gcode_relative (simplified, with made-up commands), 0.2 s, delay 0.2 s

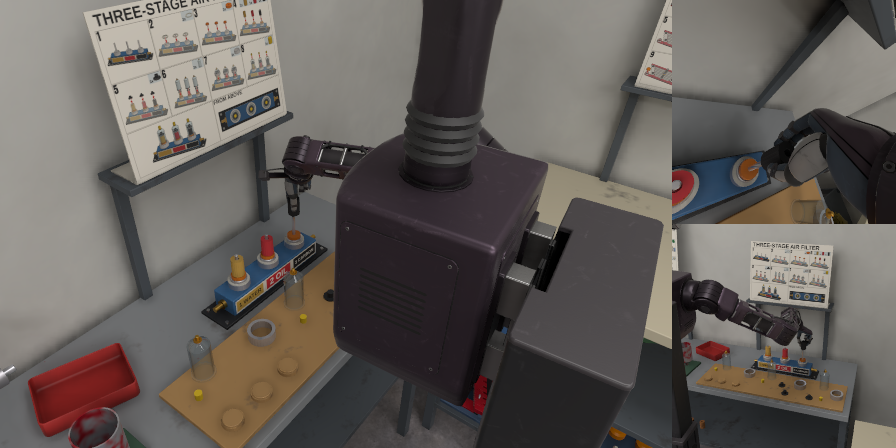R 535 -430 174, 0 0 -100, 64 -76 0, 20, tips 13 21 104, 20 53 106, 5 54 105, -8 35 47, -18 35 43. Base. Camera -91 410 852, 42 -70 -58, -85 -53 2

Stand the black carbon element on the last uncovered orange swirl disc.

G91 G1 X-0.3 Y0.4 Z-3.6 A0.0 B0.0 C0.0 S4.8
